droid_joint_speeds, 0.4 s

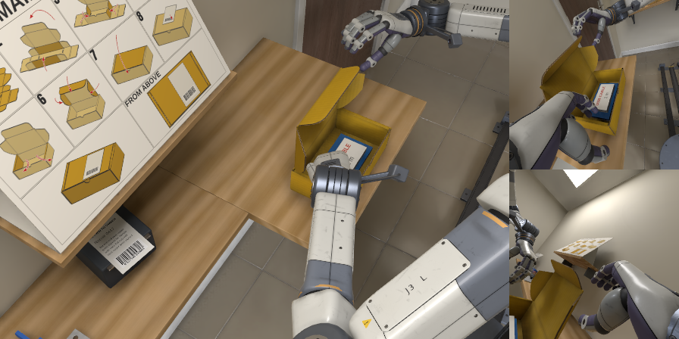R joints -3 39 -10 91 143 -57 -100, 471 -197 1012, 34 80 -49, 28 41 87, 60, tips 15 9 124, 21 84 126, 4 85 126, -12 85 121, -27 87 110. L joints 39 55 -78 122 48 -36 21, 363 79 931, -14 -20 -97, -62 78 -8, 60, tips 15 -9 124, 24 -84 125, 6 -84 126, -10 -40 66, -21 -39 59. Torso joints 843. Base. Camera 176 699 1809, 32 -52 -79, -85 -53 0

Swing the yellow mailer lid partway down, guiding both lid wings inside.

[0.00, 0.00, 0.00, 0.01, 0.00, 0.00, 0.00, 0.37, 0.000, 0.000, 0.000, 0.000, 0.000, 0.000, 0.000, 0.000, 0.000, 0.000, 0.000, 0.000, 0.000, 0.000, 0.000, 0.33, 0.26, -0.23, -0.26, 1.87, 0.09, -2.09, 0.37, 0.000, 0.000, 0.000, 0.000, 0.000, 0.000, 0.000, 0.000, 0.000, 0.000, 0.000, 0.000, 0.000, 0.000, 0.000, 0.000, 0.000, 0.000, 0.000]
